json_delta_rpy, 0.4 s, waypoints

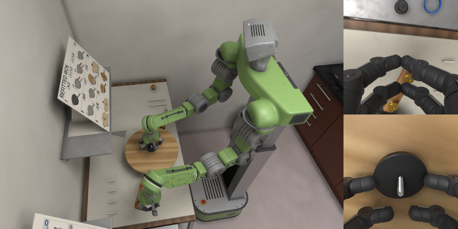R 513 -24 124, 3 -12 -99, 97 26 0, 48, tips 18 -32 131, 18 32 132, -18 16 127, -18 -16 127. L 561 345 205, 15 1 -99, 98 10 15, 0, tips 18 6 146, 18 -7 146, -18 -6 146, -18 7 146. Base. Camera 539 723 1327, -12 -62 -78, -99 16 2

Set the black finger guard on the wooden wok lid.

{"right": {"position": {"x": -0.8, "y": -0.1, "z": -1.9}, "rotation": {"roll": 0.1, "pitch": -0.1, "yaw": 0.0}, "grip": 0.26, "thumb": {"thumb_x": 0.0, "thumb_y": 6.3, "thumb_z": -1.2}, "index": {"index_x": 0.5, "index_y": -13.2, "index_z": -5.7}, "middle": {"middle_x": 0.0, "middle_y": 0.7, "middle_z": 0.1}, "ring": {"ring_x": 0.0, "ring_y": -1.0, "ring_z": 0.0}}, "left": {"thumb": {"thumb_x": 0.0, "thumb_y": -2.1, "thumb_z": -1.7}, "index": {"index_x": 0.0, "index_y": 3.4, "index_z": -1.7}, "middle": {"middle_x": 0.0, "middle_y": 3.6, "middle_z": -1.3}, "ring": {"ring_x": 0.0, "ring_y": -4.1, "ring_z": -1.4}}}
